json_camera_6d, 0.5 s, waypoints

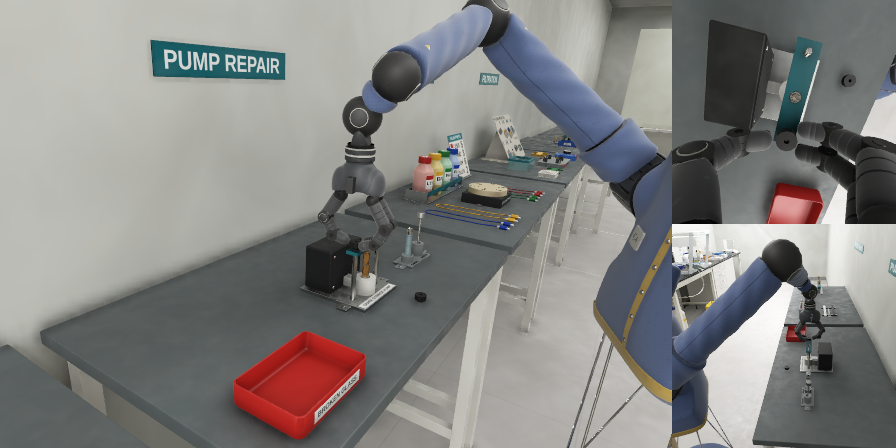R 39 45 949, -4 95 31, 91 16 -37, 27, tips 0 -25 158, 15 24 160, -15 24 160. Camera 1289, 4 -95 -31
{"arm": {"position": [0.039, 0.045, 0.949], "rotation": [0.403, -0.269, 0.875, 0.914, 0.163, -0.371], "gripper": 0.027, "thumb": [0.000, -0.025, 0.158], "index": [0.015, 0.024, 0.160], "middle": [-0.015, 0.024, 0.160]}}

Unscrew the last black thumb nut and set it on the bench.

{"arm": {"position": [0.041, 0.045, 0.951], "rotation": [0.991, 0.002, 0.136, 0.129, 0.314, -0.941], "gripper": 0.027, "thumb": [0.000, -0.025, 0.158], "index": [0.015, 0.025, 0.160], "middle": [-0.015, 0.024, 0.160]}}
